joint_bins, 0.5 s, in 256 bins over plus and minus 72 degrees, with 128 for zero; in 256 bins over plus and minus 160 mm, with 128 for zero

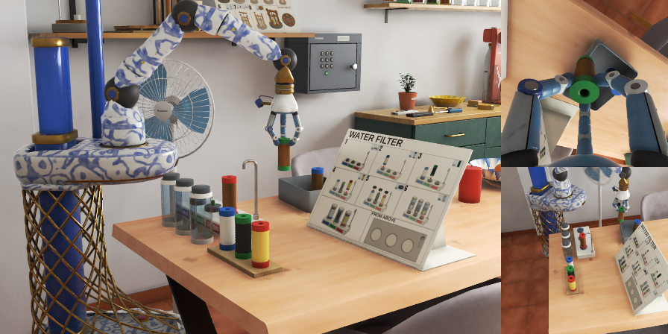R joints 21 39 20 84 -15 60 -29, 583 -74 201, -1 -1 -100, 86 52 -1, 32, tips 0 -23 146, 20 12 145, -22 13 146. Torso joints 546. Base. Camera 539 -2020 519, -3 98 -20, 100 3 0

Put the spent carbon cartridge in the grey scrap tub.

120 139 129 117 124 129 125 32 128 128 128 128 128 128 128 128 128 128 128 128 128
